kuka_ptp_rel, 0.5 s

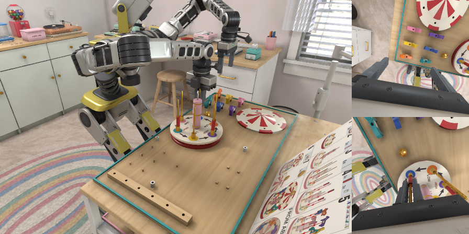R joints 108 11 -103 96 -73 80 -1, 394 16 108, 0 0 -100, 99 -14 0, 12. L joints -26 132 33 113 124 -76 40, 384 270 185, 0 0 -100, 0 -100 0, 110. Torso joints 221. Base. Camera 793 -739 527, -49 72 -50, 83 56 0

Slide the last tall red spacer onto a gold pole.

R: PTP_REL {A1 -0.73, A2 0.38, A3 -0.32, A4 0.43, A5 -0.58, A6 -0.80, A7 0.02}
R: GRIP(26.1)
